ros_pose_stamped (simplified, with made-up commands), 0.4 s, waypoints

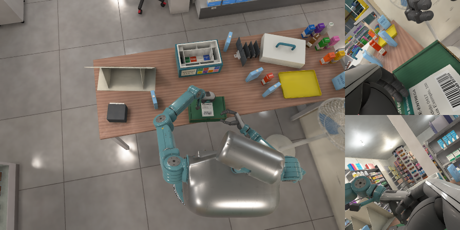R 375 -65 955, 12 99 -12, 97 -9 22, 24, tips 15 27 125, 21 66 125, 4 67 125. L 511 10 875, 1 -1 -100, -29 96 -1, 34, tips 15 -22 124, 21 -71 125, 5 -71 125. Base. Camera -19 250 2278, 30 0 -96, 0 -100 0
right_pose: {position: {x: 0.3748, y: -0.0655, z: 0.9546}, orientation: {x: -0.500, y: -0.559, z: -0.541, w: 0.381}}
right_gripper: {position: 0.0242}
right_thumb: {thumb_x: 0.0155, thumb_y: 0.0274, thumb_z: 0.1247}
right_index: {index_x: 0.0208, index_y: 0.0665, index_z: 0.1253}
right_middle: {middle_x: 0.0041, middle_y: 0.0668, middle_z: 0.1252}
left_pose: {position: {x: 0.5108, y: 0.0104, z: 0.8749}, orientation: {x: -0.144, y: 0.989, z: -0.004, w: 0.002}}
left_gripper: {position: 0.0341}
left_thumb: {thumb_x: 0.0148, thumb_y: -0.0220, thumb_z: 0.1244}
left_index: {index_x: 0.0214, index_y: -0.0708, index_z: 0.1249}
left_middle: {middle_x: 0.0046, middle_y: -0.0714, middle_z: 0.1253}
base: {forward: 0.0000, left: 0.0000, turn_left: 0.000}

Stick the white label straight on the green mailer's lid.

right_pose: {position: {x: 0.3756, y: -0.0652, z: 0.9542}, orientation: {x: -0.499, y: -0.558, z: -0.541, w: 0.382}}
right_gripper: {position: 0.0241}
right_thumb: {thumb_x: 0.0158, thumb_y: 0.0268, thumb_z: 0.1248}
right_index: {index_x: 0.0208, index_y: 0.0670, index_z: 0.1254}
right_middle: {middle_x: 0.0040, middle_y: 0.0667, middle_z: 0.1253}
left_pose: {position: {x: 0.5070, y: 0.0120, z: 0.8786}, orientation: {x: -0.143, y: 0.990, z: 0.000, w: -0.001}}
left_gripper: {position: 0.0314}
left_thumb: {thumb_x: 0.0128, thumb_y: -0.0250, thumb_z: 0.1244}
left_index: {index_x: 0.0215, index_y: -0.0706, index_z: 0.1249}
left_middle: {middle_x: 0.0045, middle_y: -0.0730, middle_z: 0.1263}
base: {forward: -0.0001, left: 0.0001, turn_left: 0.000}
